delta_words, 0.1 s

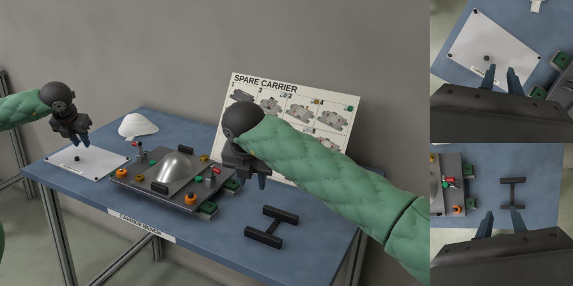R 83 551 822, 14 92 37, 94 0 -35, 37. L -431 636 1179, 8 91 40, 98 0 -20, 26. Base. Camera 726, 0 48 88, 100 1 0

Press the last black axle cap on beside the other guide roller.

R right 0 L left 31 down 22 away 23 ccw 3 B500500500
